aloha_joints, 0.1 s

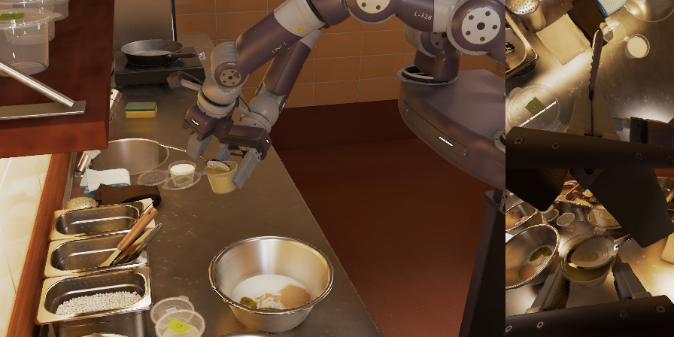R joints 5 21 78 56 111 49 35, 547 -71 144, 58 66 -48, 70 -70 -11, 57. L joints -25 53 11 62 26 32 140, 599 -114 193, 27 -38 -89, -71 -70 8, 6. Torso joints 871. Camera 697 915 676, -18 -87 -46, -98 21 0
[-0.428, 0.928, 0.198, 1.084, 0.460, 0.551, 2.446, 0.06, 0.079, 0.370, 1.358, 0.969, 1.935, 0.850, 0.604, 0.61, 0.871]

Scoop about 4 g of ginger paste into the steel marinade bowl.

[-0.428, 0.927, 0.199, 1.085, 0.461, 0.551, 2.445, 0.07, 0.079, 0.369, 1.359, 0.970, 1.936, 0.850, 0.604, 0.54, 0.871]
